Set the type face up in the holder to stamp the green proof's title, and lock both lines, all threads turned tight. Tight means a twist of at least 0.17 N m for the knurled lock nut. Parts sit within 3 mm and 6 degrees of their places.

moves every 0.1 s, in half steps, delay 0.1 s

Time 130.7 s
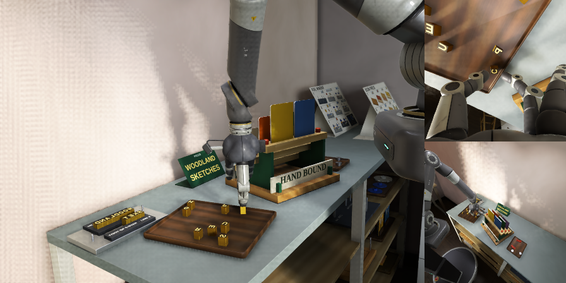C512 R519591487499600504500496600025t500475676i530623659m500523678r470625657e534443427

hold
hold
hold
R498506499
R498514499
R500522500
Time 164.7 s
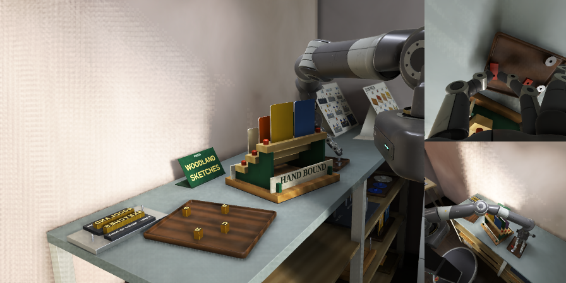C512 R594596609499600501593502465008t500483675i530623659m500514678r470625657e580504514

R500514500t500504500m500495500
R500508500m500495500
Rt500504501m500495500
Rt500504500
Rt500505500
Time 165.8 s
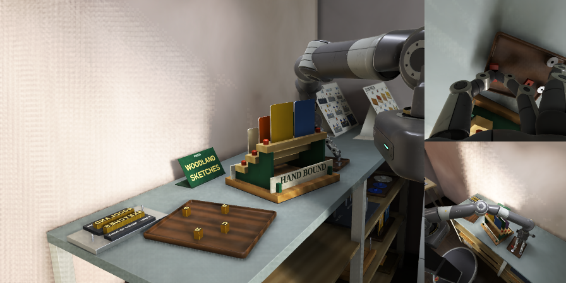C512 R594594609499600501594502465000t500489676i530616665m500508678r470618662e579503514

R475440491500480500500i500497502r500492505
R453442484500464500500r500492505
R427436473500442500500i500501499r500492505e447454475
R408430466498428499500r500492505
R396432458498422499500r500492505
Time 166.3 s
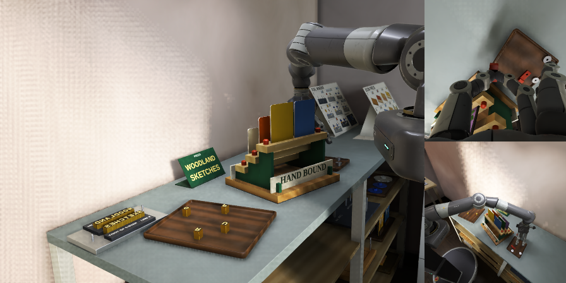C512 R584578606498600501600502492000t500489676i530606672m500508678r470606670e570491509

R395436452500420500500r500492504
R394442447500418500500
R393450441498418499500
R391462436498420499500r500497501
R392472431498420499500i500505497
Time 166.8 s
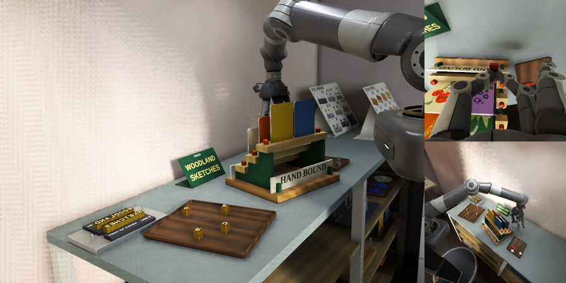C512 R555561592498600500576501565000t500489676i530603673m500508678r470596676e555474495

R392482424498420499500
R394492421498420499500e460466440
R395500419498420499500e462474441
R397506416498420499500
R400510415500420500500
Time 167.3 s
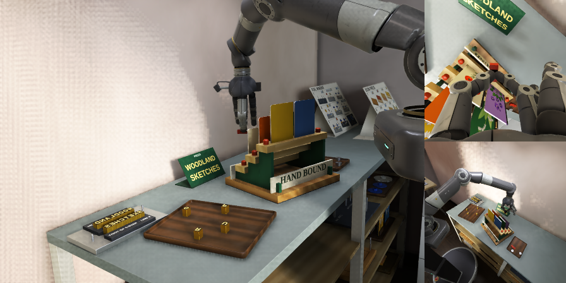C512 R525558571500600499509501600000t500489676i530608671m500508678r470594676e543463479

R402512416499420502500
R403516415497420501500
R403520415498426499500
R403524410500440500500
R406526410500456500500e469508453
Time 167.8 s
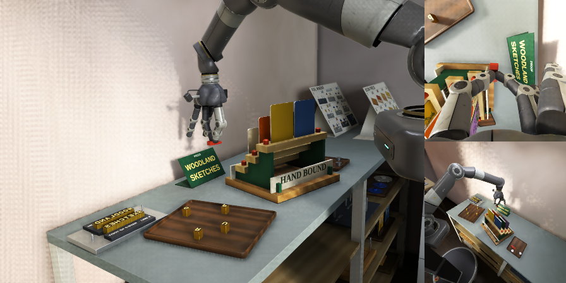C512 R497562548501600499437502578000t500489676i530608670m500508678r470594676e537458466

R408530411500474500500e464518453
R408534411e464524453
R412536411499498502500e466530454
R413538410e466534456
R413542410
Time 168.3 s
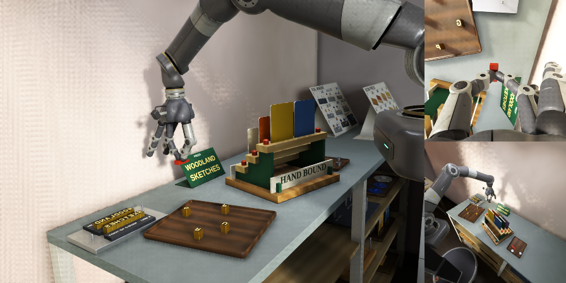C512 R472571523502600499421502562000t500489676i530608670m500508678r470594676e528463453

R415546411
R423548413
R430546421
R449540440
R468534462
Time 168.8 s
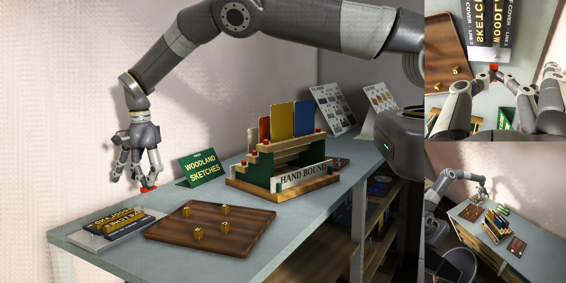C512 R449583498502600499421502562000t500489676i530608670m500508678r470594676e519476443

R485522483
R497514498
R501506503
hold
R500500500
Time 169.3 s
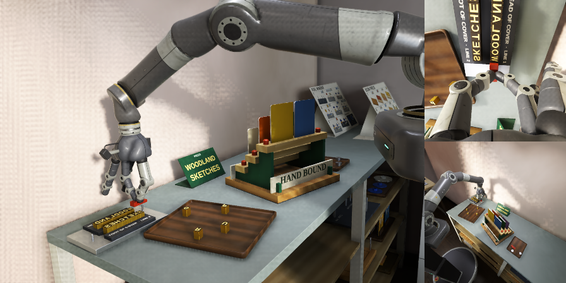C512 R445590493501600499421502562000t500489676i530608670m500508678r470594676e517481441

hold
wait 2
R502500501502500501500
R502502501502500504500
hold
R500502500
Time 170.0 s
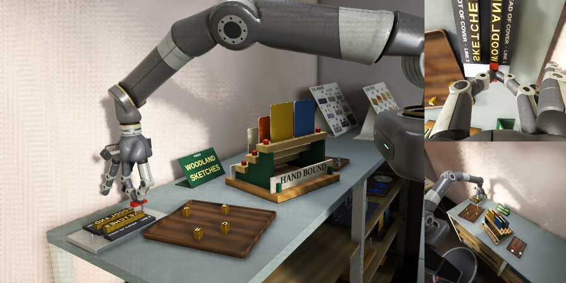C512 R445590494499600500421500562000t500489676i530608670m500508678r470594676e517480440

R498502499
R499502497
R499502497
R500504500
R500506500
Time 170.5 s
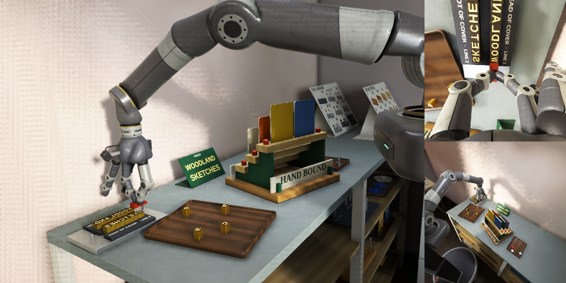C512 R445591493499600500421500562000t500489676i530608670m500508678r470594676e517480440

R500506500
R500504500
hold
hold
hold
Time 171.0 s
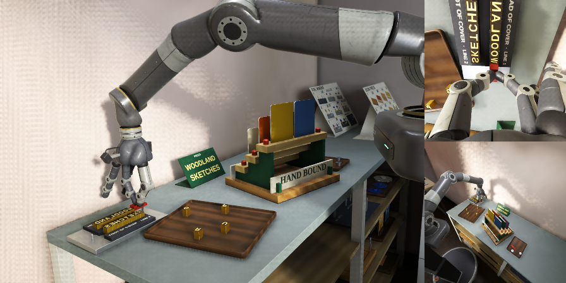C512 R444592493499600500421500562000t500489676i530608670m500508678r470594676e517481441

R500502500
R500508500
R500512500
R500514500r500501500
R500510500t500506497i500504497m500489495r500508496
R500506500t500500499i500510493m500499498r500517491
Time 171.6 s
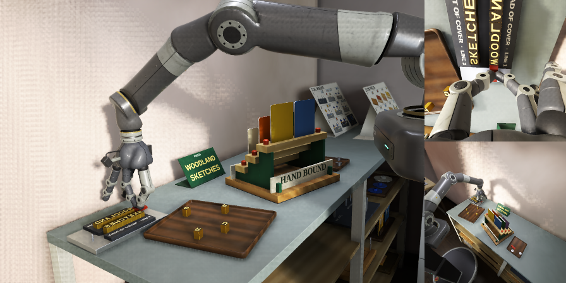C512 R445595493499600500421500562000t500489676i530608670m500508678r470595676e517483441

Rt500495500i500509493m500506500r500522487
Ri500516487r500520487
Rm500505500r500515488
hold
R500498500i500504496
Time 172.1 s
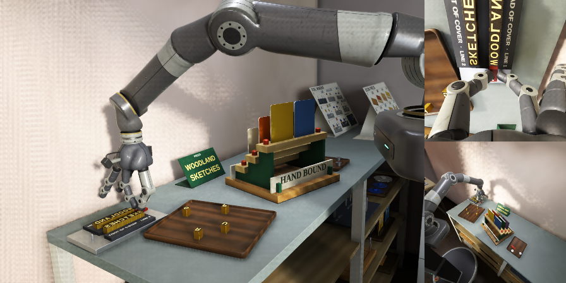C512 R444595493499600500421500562006t500484676i530623659m500514678r470621660e517483441

R500486500i500501499
R500470500
R505458503i500503497
R514452512i500503497
R526440529
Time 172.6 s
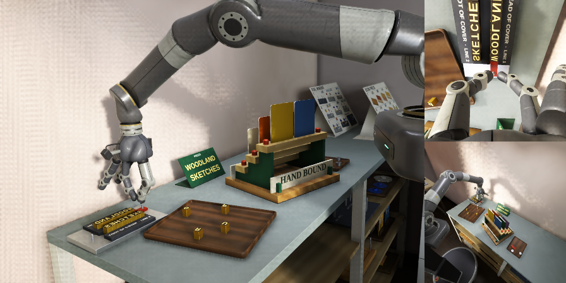C512 R445588494499600500421499562007t500484676i530623659m500514678r470624657e518479441

R541430546e519450508
R553418558
R559412563
R564408566
R569410567
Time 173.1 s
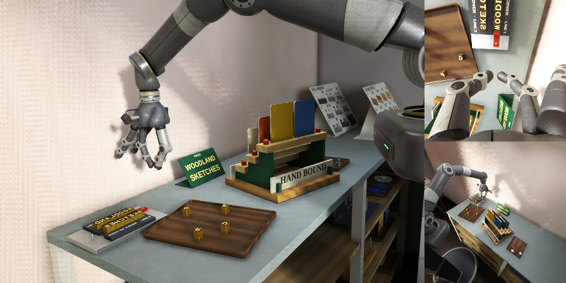C512 R458567508499600500421499562007t500484676i530623659m500514678r470624657e524464443

R569414567
R570418568
R572420569
R575422568
R579426569500506500500
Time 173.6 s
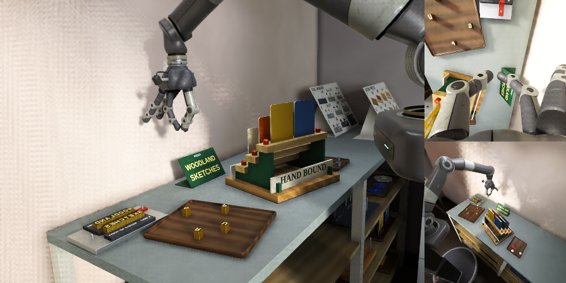C512 R478543527499600500421499562007t500484676i530623659m500514678r470624657e536449451

R581430570500514500500e532476524
R585434570499528497500
R587440572499544497500
R590446571498558499500
R594450572500566500500
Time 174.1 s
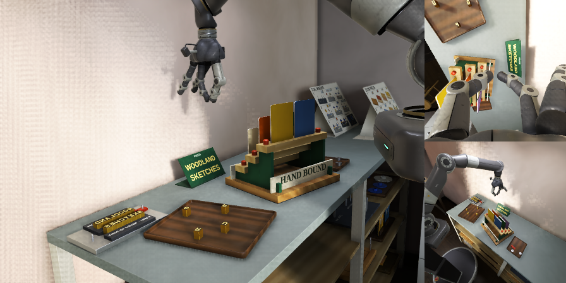C512 R501525546499600500441499581007t500484676i530623659m500514678r470624657e545442458

R597456571501568498500
R600462570498568499500
R603472570498568499500
R606480572500568500500
R608490569500568500500
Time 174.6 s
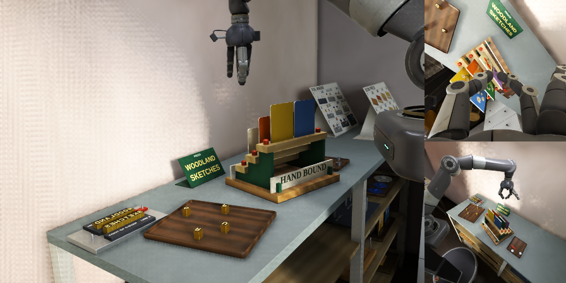C512 R529514566499600500503500600007t500484676i530623659m500514678r470624657e552443469

R609500564500566500500e520526549
R609520557500566500500
R607540551500568500500
R603558544500568500500
R598574536500566500500
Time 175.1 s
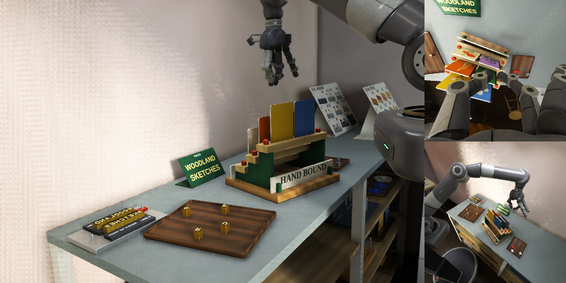C512 R562522583499600499569501572007t500484676i530623659m500514678r470624657e559452485

R591584526501566498500
R587592521501568498500
R580596517500568500500e497558534
R578602516500568500500e495566533
R573604512503566499500e496566531
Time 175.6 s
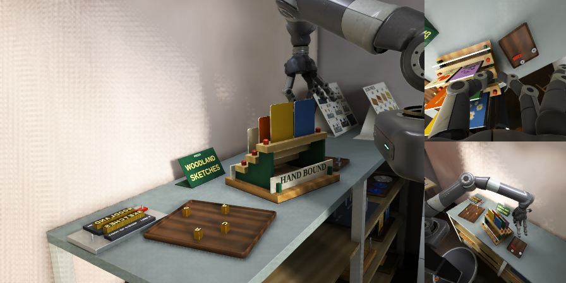C512 R584545589498600499598502521007t500484676i530623659m500514678r470624657e560463494

R569604507503566499500e499568531
R566606505500568500500
R566610505501568498500
R560610503503564499500
R552602501503558499500
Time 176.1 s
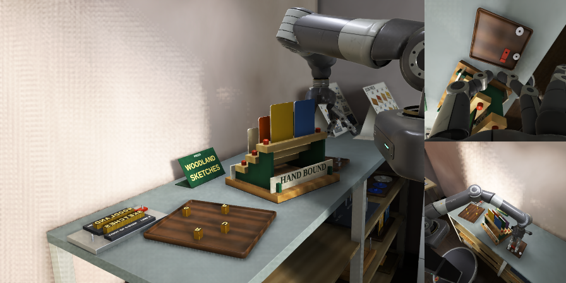C512 R603575591499600500591501458007t500484676i530623659m500514678r470624657e562483503

R536582500502542501500
R522562500502524501500e506546509
R510538499501510498500
R503520499501504498500
R500508500
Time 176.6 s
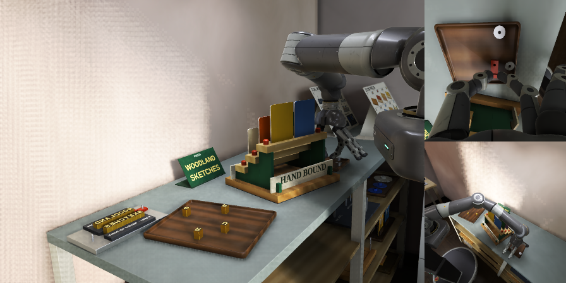C512 R610593591499600501575502434007t500484676i530623659m500514678r470624657e565498507

hold
hold
R498500499
hold
hold
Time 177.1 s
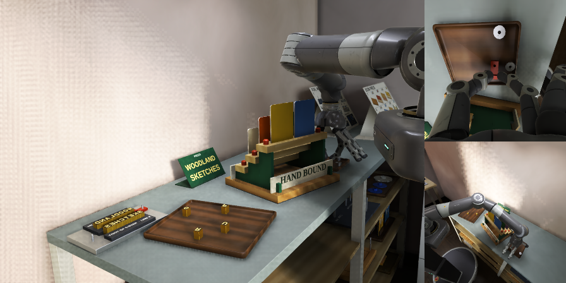C512 R610594591499600501575502434007t500484676i530623659m500514678r470624657e565499507

R498504499
R498508499
R498514499
R500518500t500505500i500502498m500496500
R501514498m500495500
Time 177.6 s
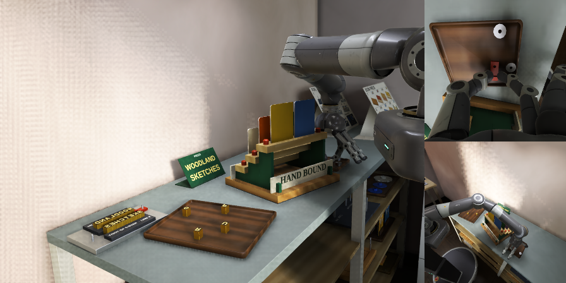C512 R610596591499600501575502434007t500484676i530623659m500514678r470624657e565500507

R501508498t500505500
Rt500505500m500495500
Rt500503499m500496499r500499501
Rt500507497i500499500m500490496r500497503
R498504499t500510495i500495504m500484493r500493505
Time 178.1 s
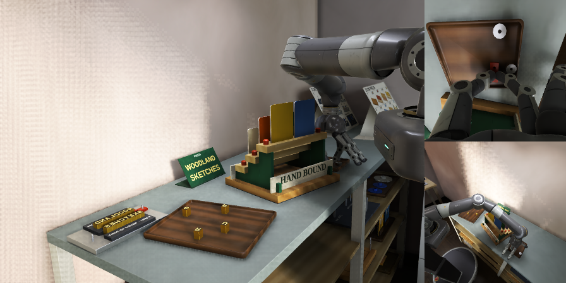C512 R610597591499600502575502434000t500489676i530622660m500510678r470624657e565500507

R498502499t500510496i500493506r500492506
R498488499i500494505r500492506
R498472499i500495503r500492505
R500452500i500496503r500492505
R494440501500496500500i500498501r500492505
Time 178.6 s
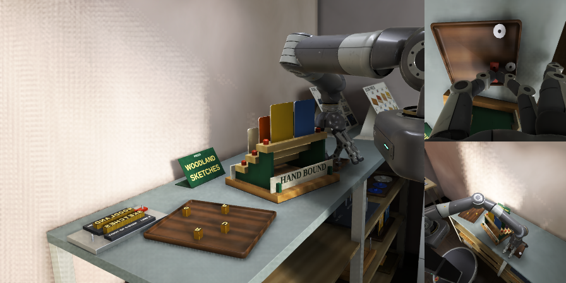C512 R610592591499600502575502434000t500489676i530607671m500509678r470611666e564497507

R482436502500490500500i500501499r500494504
R465432503500482500500r500495503e486464488
R446420505498472499500i500497502r500495503e482458481
R430408504498466499500i500495503r500495503e481448478
R420402505500462500500r500495503e482442473
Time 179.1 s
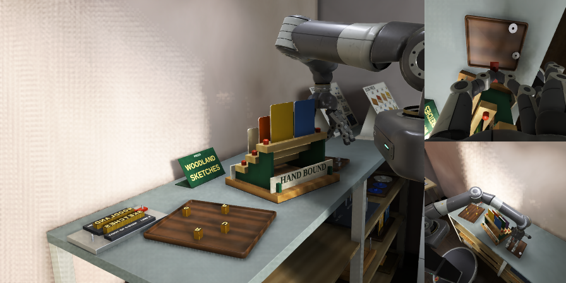C512 R600573592499600501585502448000t500489676i530607671m500509678r470604671e561488504

R418400504500460500500i500498501r500495503e486444474
R418400501499460502500i500498501r500495503e492448476
R415404499497460501500i500498501r500495503
R412406495498460499500i500498501r500496502
R409408493500460500500i500498501
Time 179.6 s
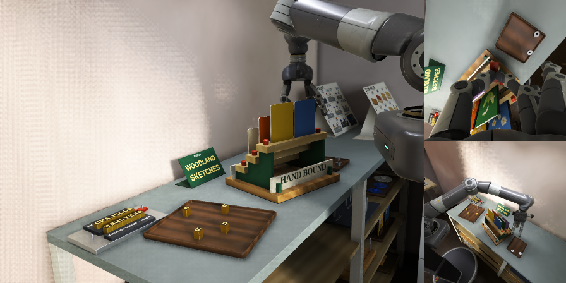C512 R578546592499600501599501483000t500489676i530602673m500509678r470597675e557473496

R406410486499460502500i500498501
R406414483499460502500i500498501
R402420478499460502500
R399426472500462500500i500498501
R395436462500460500500
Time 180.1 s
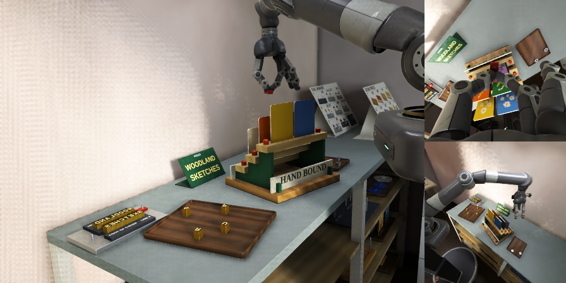C512 R548520587499600500597501525000t500489676i530600675m500509678r470595676e555461489

R392446453499460502500
R393462444499460502500i500499500e470488466
R393476434500460500500
R394494425498462499500i500499500
R399502421497462501500i500497501
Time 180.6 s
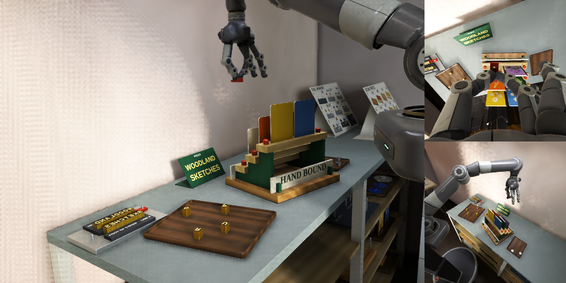C512 R521511573499600500582501557000t500489676i530598675m500509678r470595676e549457480

R402512419499460502500
R406518417500460500500
R405524411500460500500
R408528413500460500500e464500438
R414534412500460500500
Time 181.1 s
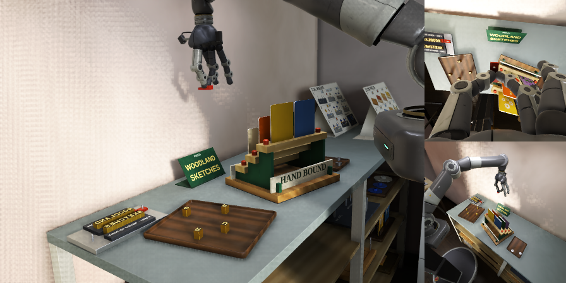C512 R492517547499600499551501586000t500489676i530595676m500509678r470595676e536454460

R415540411500462500500
R419544408499462502500
R422548411500460500500
R425552410500460500500
R426556408498460499500
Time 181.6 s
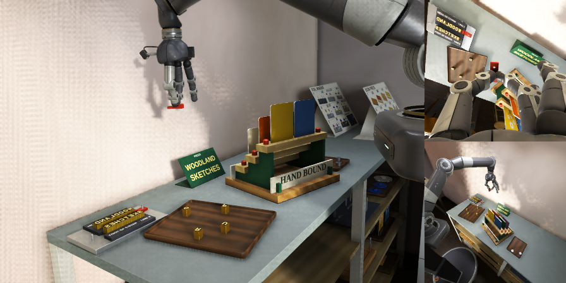C512 R469530522500600499515501599000t500489676i530595676m500509678r470595676e529455445

R431558409500460500500e476522453
R435562409499462502500e477524451
R438566409499462502500
R438566412500460500500
R441570411500460500500
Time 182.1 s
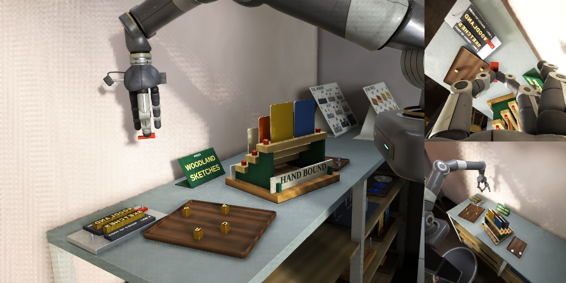C512 R451548497501600498477502597000t500489676i530595676m500509678r470595676e523462433

R444572410501462503500
R445576409501460503500
R448576411500460500500
R450578412500462500500
R452580413499462502500
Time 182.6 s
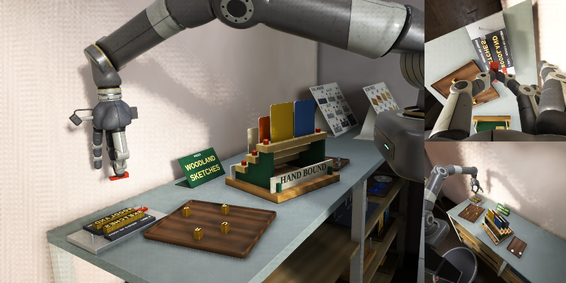C512 R437567474502600499445502583000t500489676i530595676m500509678r470595676e518471427

R457578417499462502500e484558473
R463574425499466502500
R473560446499476502500
R485544468501486503500
R494526487501492503500
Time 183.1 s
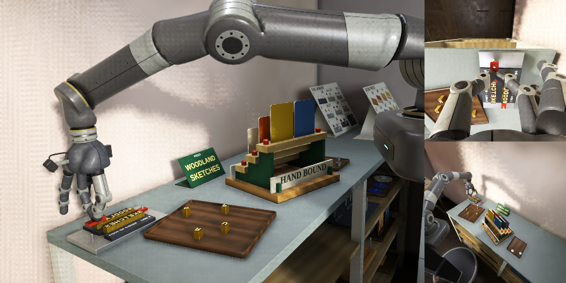C512 R427586455502600499423502563000t500489676i530595676m500509678r470595676e514487421

R498512496
R499504502
R499502502
hold
R500500500
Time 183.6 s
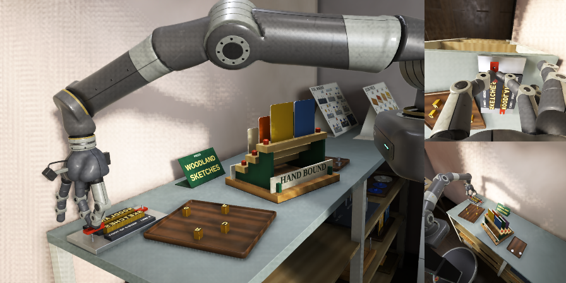C512 R426590454501600499421501561000t500489676i530595676m500509678r470595676e513490421

hold
R502500501
hold
R500500500502500497500
R501502498506502494500
R502504501
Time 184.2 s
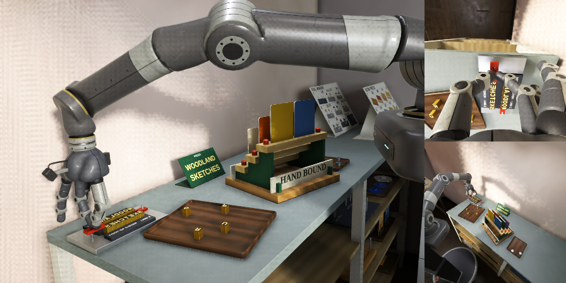C512 R427590454502600500421502562000t500489676i530595676m500509678r470595676e513491421

R502502501
R503502502
R503502502
R500504500
R500504500
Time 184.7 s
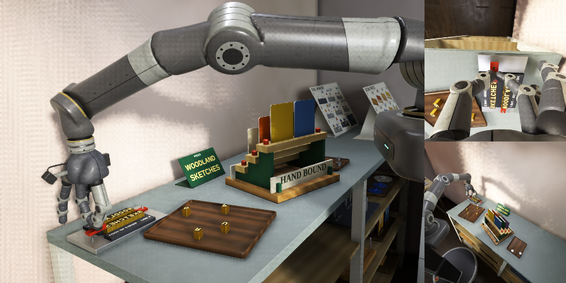C512 R427591454503600502422502562000t500489676i530595676m500509678r470595676e513492421

R500506500
R500506500
hold
hold
hold
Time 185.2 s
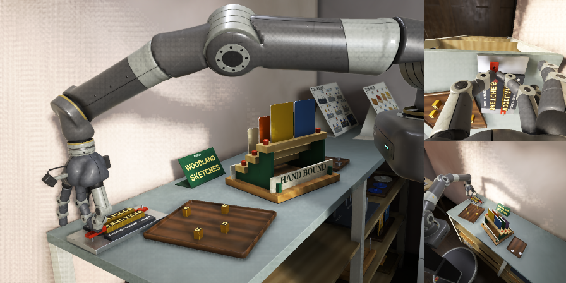C512 R427592454503600502422502562000t500489676i530595676m500509678r470595676e513493421

R500504500
R500508500
R500512500
R500514500m500485493
R500512500t500506497i500507496m500490495r500508497
R500506500t500499499i500517491m500499498r500517491
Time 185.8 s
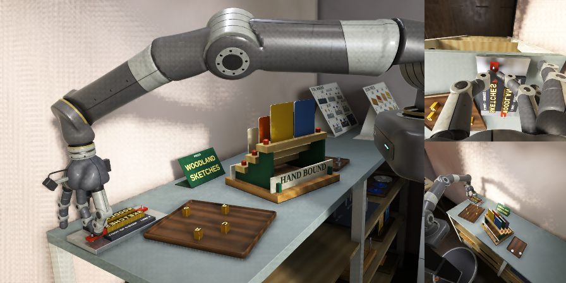C512 R427595454503600502422502562000t500489676i530595676m500509678r470595676e513494421

Rt500494500i500522487m500505500r500522487
Ri500519487
Ri500514489r500514489
Rr500509492
R502498501i500505496m500501500
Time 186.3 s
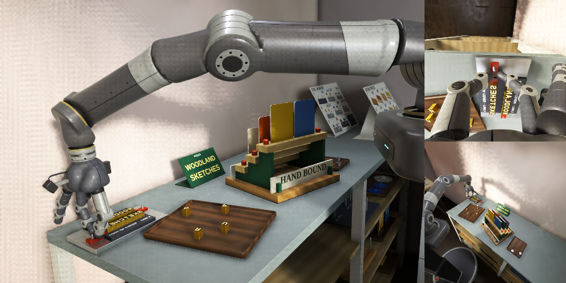C512 R427596454503600502422501562005t500484676i530620661m500513678r470619662e513495421

R502484501
R502470501r500501499
R504456508
R510450518t500497500m500503500
R520444542
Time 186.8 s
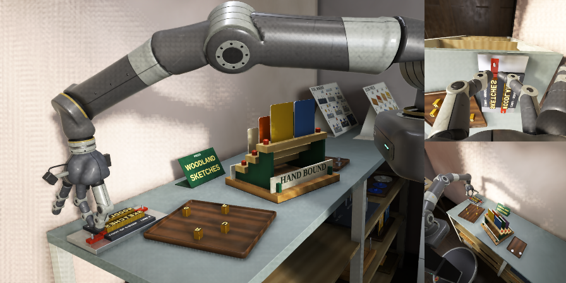C512 R428590455503600502422501562007t500484676i530625657m500514678r470625657e513490421

R534442565t500498500
R544436582
R551432591e517444525
R554432596
R556436594
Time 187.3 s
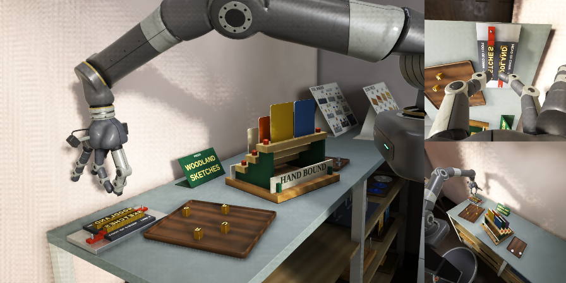C512 R439571476503600502422501562012t500481676i530625657m500517678r470625657e518471427

R557436595
R560438594
R562440596
R564442595
R566444593e523472541
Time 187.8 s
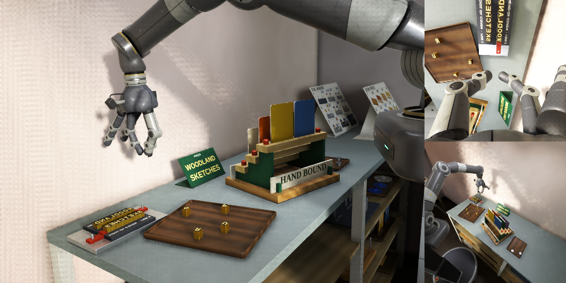C512 R453555500503600502422501562012t500481676i530625657m500517678r470625657e524461437

R567446594e523478541
R570450594
R573452593
R575456593
R575458593
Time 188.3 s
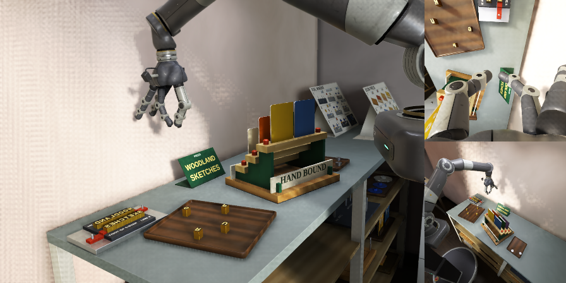C512 R475539528503600502422501562012t500481676i530625657m500517678r470625657e534452452

R578462592
R581464592
R585468589
R588472589e530504553
R590476588
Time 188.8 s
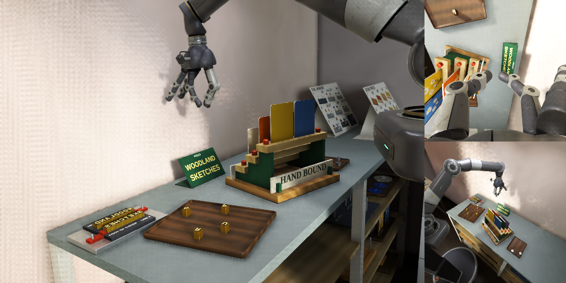C512 R495530551503600501422502562012t500481676i530625657m500517678r470625657e541451465

R589480587500498500500
R593484585500494500500
R596490583500488500500
R598494581500480500500
R600498578500474500500
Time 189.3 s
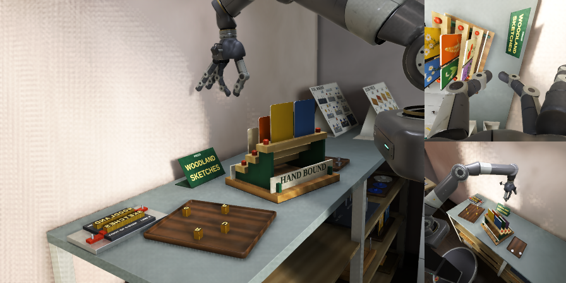C512 R524525577503600501417502556012t500481676i530625657m500517678r470625657e556455485

R604508575502472501500
R606518568502470501500
R607528559500470500500
R607540551500470500500
R606552543500470500500e542518530
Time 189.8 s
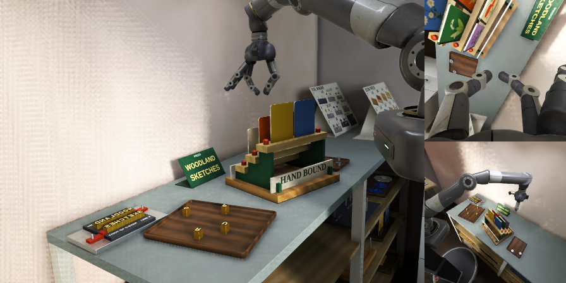C512 R550528595502600501406502534012t500481676i530625657m500517678r470625657e569460497

R606560536500470500500
R604566528500470500500
R603570525502470501500
R602576519500470500500
R598578514500470500500
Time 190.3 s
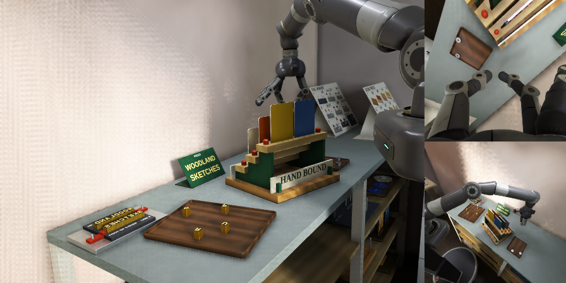C512 R582548605501600501400501502012t500481676i530625657m500517678r470625657e584466507

R596580510500470500500
R594584507501470498500
R593586504501470498500
R590588502500470500500
R584586500502472501500
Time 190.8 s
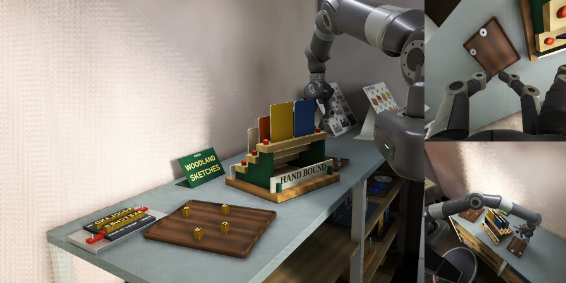C512 R606569607501600500403501475012t500481676i530625657m500517678r470625657e595473512

R576582497502474501500e538542518
R554568497500482500500e524542511
R532552499501490498500e521530509
R514532500501496498500e509514501
R504516498
